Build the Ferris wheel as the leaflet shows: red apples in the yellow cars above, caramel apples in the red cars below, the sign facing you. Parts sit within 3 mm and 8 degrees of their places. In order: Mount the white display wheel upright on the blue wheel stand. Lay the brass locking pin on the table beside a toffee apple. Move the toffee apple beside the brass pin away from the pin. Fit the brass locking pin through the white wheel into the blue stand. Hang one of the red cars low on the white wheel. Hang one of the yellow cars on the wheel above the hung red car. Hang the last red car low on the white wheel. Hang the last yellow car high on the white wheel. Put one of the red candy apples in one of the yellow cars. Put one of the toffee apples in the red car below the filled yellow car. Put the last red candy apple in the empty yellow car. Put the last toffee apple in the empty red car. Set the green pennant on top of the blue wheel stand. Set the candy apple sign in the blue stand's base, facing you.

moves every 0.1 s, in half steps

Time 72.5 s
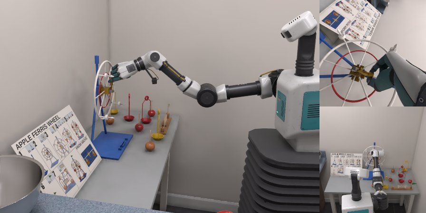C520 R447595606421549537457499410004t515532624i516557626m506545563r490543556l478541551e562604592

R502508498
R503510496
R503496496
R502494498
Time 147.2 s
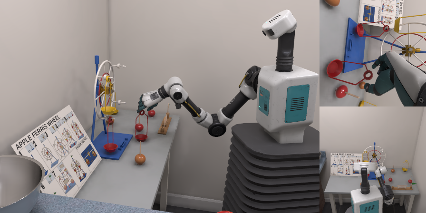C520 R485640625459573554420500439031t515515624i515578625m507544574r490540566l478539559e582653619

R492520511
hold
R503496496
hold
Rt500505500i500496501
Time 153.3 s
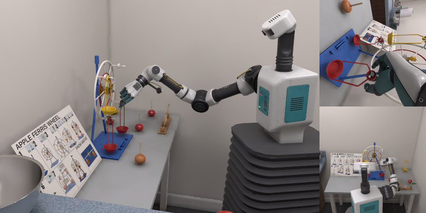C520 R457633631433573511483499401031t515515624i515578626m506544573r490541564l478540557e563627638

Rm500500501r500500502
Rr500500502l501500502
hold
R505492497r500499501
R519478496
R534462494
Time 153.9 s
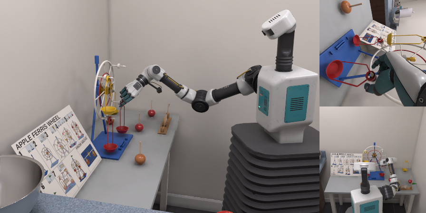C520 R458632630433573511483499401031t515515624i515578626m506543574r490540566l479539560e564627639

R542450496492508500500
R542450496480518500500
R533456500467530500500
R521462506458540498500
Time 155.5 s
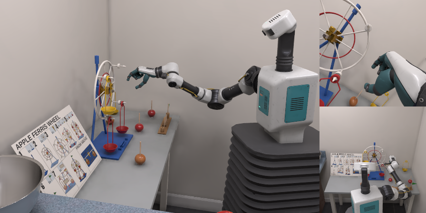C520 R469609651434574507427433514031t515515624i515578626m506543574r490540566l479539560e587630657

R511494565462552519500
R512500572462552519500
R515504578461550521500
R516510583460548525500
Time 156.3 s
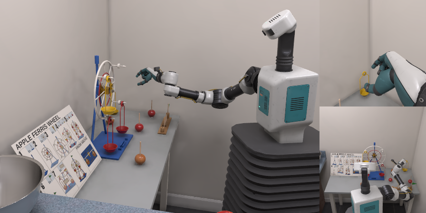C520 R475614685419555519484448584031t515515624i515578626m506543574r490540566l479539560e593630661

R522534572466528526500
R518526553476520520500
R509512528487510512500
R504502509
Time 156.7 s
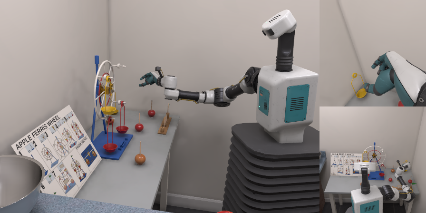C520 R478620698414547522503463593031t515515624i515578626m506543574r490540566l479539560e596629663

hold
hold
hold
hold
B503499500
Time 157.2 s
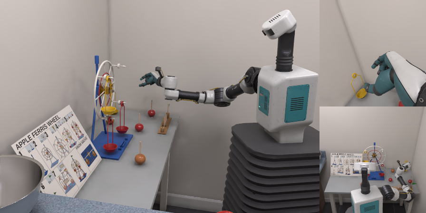C520 R478620698414546522503463593031t515515624i515578626m506543574r490540566l479539560e596628663

B510497500
B521494501
B531491501
B539489502
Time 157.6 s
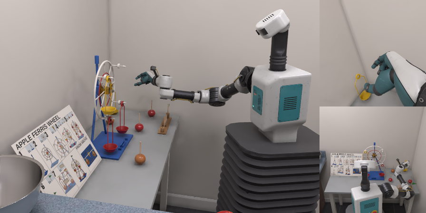C520 R468620699414546521503463593031t515515624i515578626m506543574r490540566l479539560e587629663

B543488502
B544488502
B542489501
B536490501
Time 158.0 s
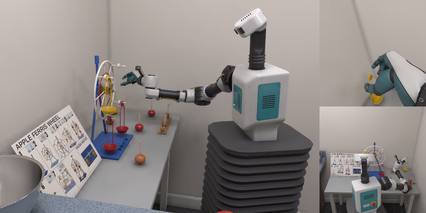C520 R448621700414547521503463593031t515515624i515578626m506543574r490540566l479539560e568629665

B528492501
B518495501
hold
hold
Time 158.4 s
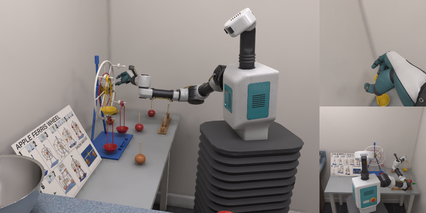C520 R441621700414547521503463593031t515515624i515578626m506543574r490540566l479539560e560628667

hold
hold
hold
hold
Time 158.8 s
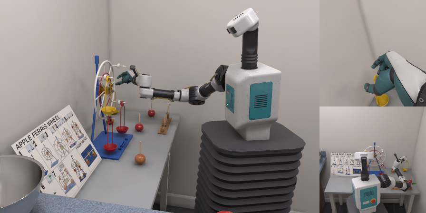C520 R441621700414547521503463593031t515515624i515578626m506543574r490540566l479539560e560629666

hold
hold
R506498501498502502500
R510512520490508508500
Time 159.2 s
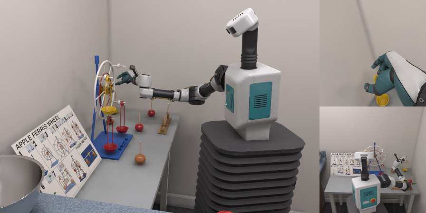C520 R442621700414546521504465593031t515515624i516578626m506543574r490540566l479539560e560629666

R514530544479516514500
R516548564467520522500
R514560572460522527500
R502558560463516523500
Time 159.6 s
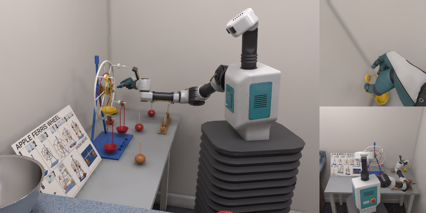C520 R444632714410537523521490597031t515515624i515578626m506543574r490540566l479539560e560629665

R490544539472510517500
R491524516486504509500
hold
hold
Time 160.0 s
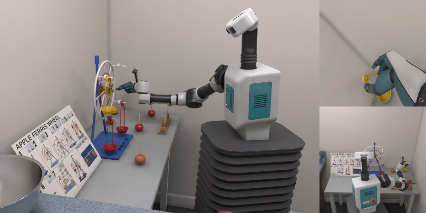C520 R442637718409534522524500597031t515515624i515578626m506543574r490540566l479539560e556632662

R504494499
hold
hold
R485504505
R467514510
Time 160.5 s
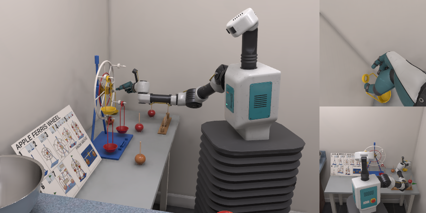C520 R441637718409534522524500597031t515515624i515578626m506543574r490540566l479539560e555632661

R462518509
R470516506502502500500
R478512506
R483508503
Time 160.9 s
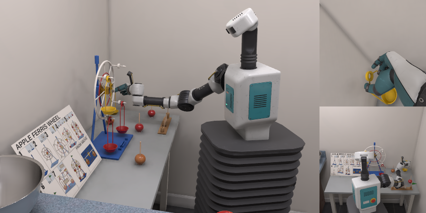C520 R433642721409534523525499597031t515515624i515578626m506543574r490540566l479539560e544633653

R492502500
R498498498
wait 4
R504494499
hold
hold
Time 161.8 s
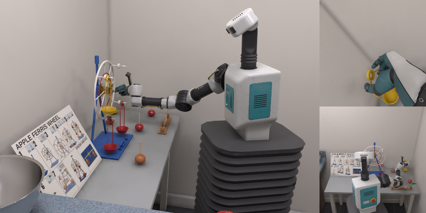C520 R432643721409534523525500597031t515515624i515578626m506543574r490540566l479539560e542632652

hold
Rt500505500i500495500
hold
Rt500505500i500495500
Rt500504500i500495500
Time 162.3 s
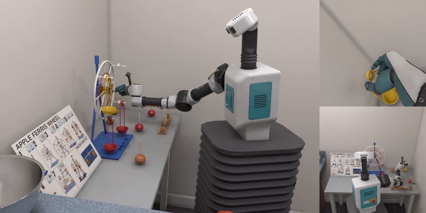C520 R432643721409534523525500597023t515520624i516573626m506543574r490540566l479539560e542632652

Rt500504500i500495500
Rt500504500i500494500
Rt500504500i500494500
Rt500504500i500494500
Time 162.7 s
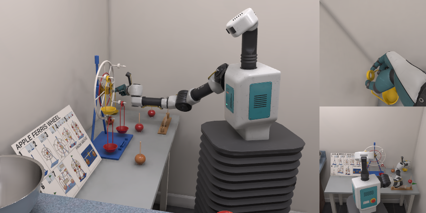C520 R432643721409534523525500597017t515524625i516567626m506543574r490540566l479539560e542632652

Rt500503499i500496499
Rt501512497i501488496m500500498r500500498l500500498
Rt502520494i503480493m500500497r500500497
Rt502523493i503478492m500500497l501500497
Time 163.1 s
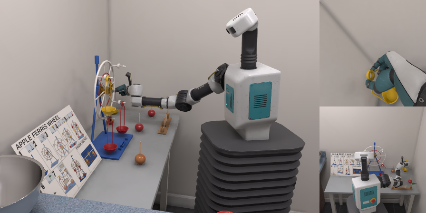C520 R432643721409534523525500597014t515525624i516565625m506544572r490540564l479540558e542632652

Rt502523493m500500497r500500497
Rt501515496i501485495m500500497r500500497l501501498
Rt501509499i502491498m500500497r500500497l500500498
Rt501509498m500500497r500500497l500500498
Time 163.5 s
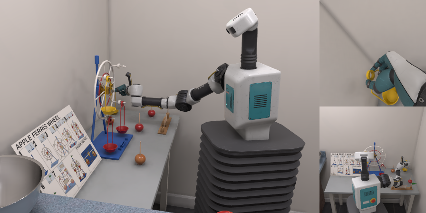C520 R432643721409534523525500597015t515525624i515565625m506544568r490540561l479540555e542632652

Rm500500497r500500497l500500498
Rm500500497l500501498
Rm500500497r500501498l500501498
hold
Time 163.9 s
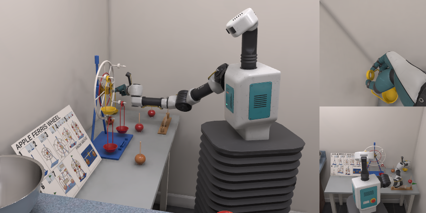C520 R432643721409534523525500597015t515525624i516566625m506544565r490540558l479541553e542632652

Rm500501498r500501498l500501498
hold
hold
Rr499502499
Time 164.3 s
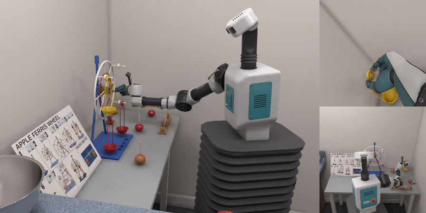C520 R432643721409534523525500597015t515525624i516566625m506545563r490541557l478542551e542632652

hold
hold
hold
hold
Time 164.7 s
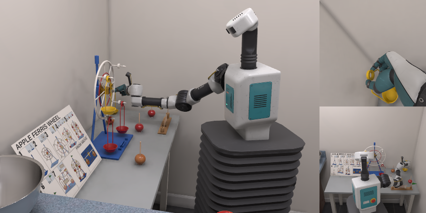C520 R432643721409534523525500597015t515525624i516566625m506545563r490543556l478542551e542632652

hold
hold
hold
hold
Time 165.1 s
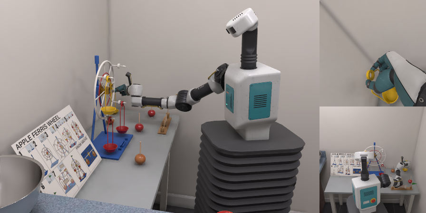C520 R432643721409534523525500597015t515525624i516566625m506545563r490543556l478542551e542632652

R505482497
R505468497
R502464498
R502468498
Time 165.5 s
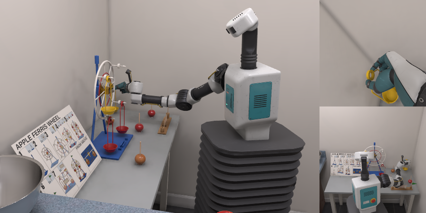C520 R432638721409534523525500597015t515525624i516566625m506545563r490543556l478542551e542632653

R503478496
hold
hold
hold
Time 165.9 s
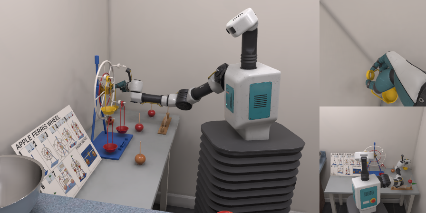C520 R432637721409534523525499597015t515525624i516566625m506545563r490543556l478542551e542631653

R509478484
R518460463
R531446435t502511498i501489497
R542444414t502512498i501488497
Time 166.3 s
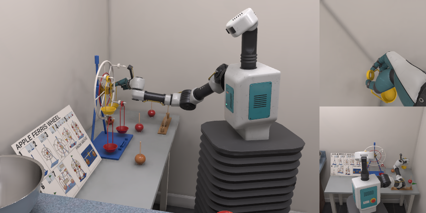C520 R436629711409534523525499597015t515525624i516566625m506545563r490543556l478542551e548632656

R548442402498498498500t502515497i501485496
R551442398t502517496i502483495
R554440394t502519495i503481494
R555440397t502521494i504479493
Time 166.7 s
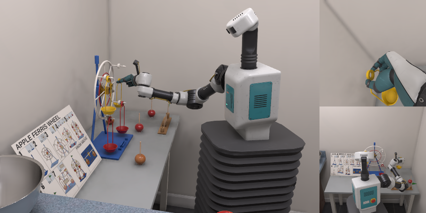C520 R447618690409535523524500597014t516526624i515565625m506545563r490543556l478542551e557633661

R557438397t502522493i504478492
R557438397
R557436397498498500500
R557436399
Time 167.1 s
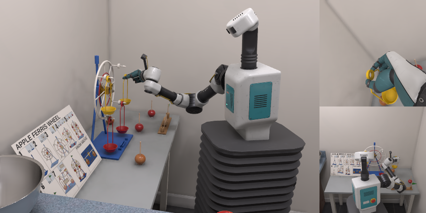C520 R459605669409535522523501597014t516526624i516565625m506545563r490543556l478542551e556638656

R559432400
R559430400500498500500
R553430400
R543430398498498500500
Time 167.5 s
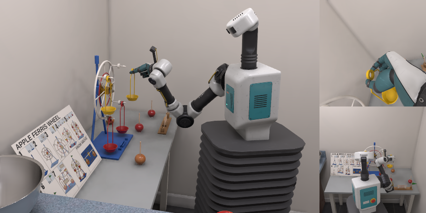C520 R470592649409536521522501597014t516526624i516565625m506545563r490543556l478542551e542647630

R523436396498496500500
R500444396
R485460413500496500500
R474474434
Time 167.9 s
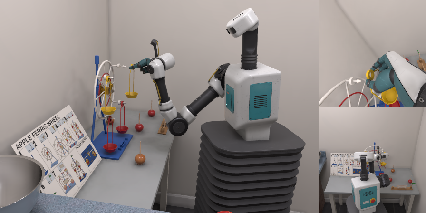C520 R469583630409537518520502598014t516526624i516565625m506545563r490543556l478542551e528642591

R482486466500498502500
R493492486500498502500
Rt501520494i503480493
Rt500513497i501487496m500501499
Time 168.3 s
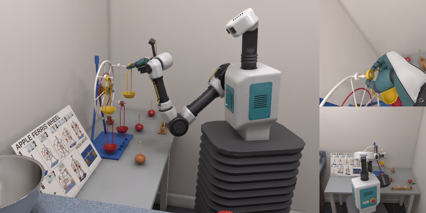C520 R467582627408536517519502598014t515526624i516565625m506545563r490543556l478542551e528640585

Rt500509498i501490497
hold
hold
hold
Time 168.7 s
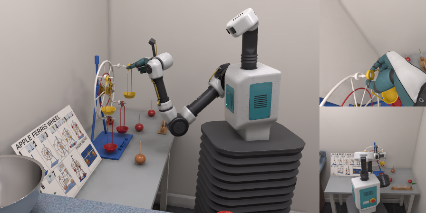C520 R467582627408536517519502598015t515525624i516565625m506546562r490543556l478542551e528640585

hold
hold
R502498498
hold
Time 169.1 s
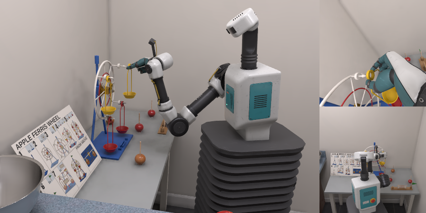C520 R467582627408536517519502598015t515525624i516565625m506546562r490543556l478542551e528641585

hold
hold
R486498499502498500500
R467498502502496502500
